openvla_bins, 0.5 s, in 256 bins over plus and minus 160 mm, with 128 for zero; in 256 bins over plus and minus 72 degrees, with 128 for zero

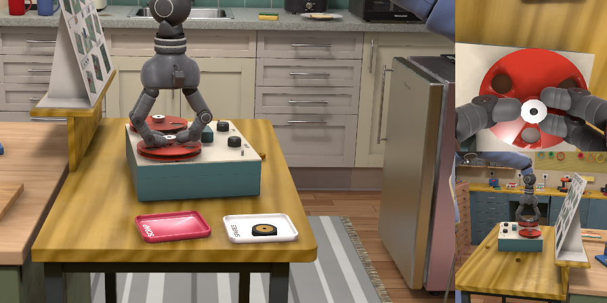R -110 -17 1467, -2 96 29, -98 5 -21, 18, tips 0 -21 159, 15 19 161, -15 19 160. Base. Camera 512, 2 -96 -29

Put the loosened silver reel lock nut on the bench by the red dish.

128 128 129 129 82 114 2 128 130 127 128 127 127 128 128 127 128 128 128
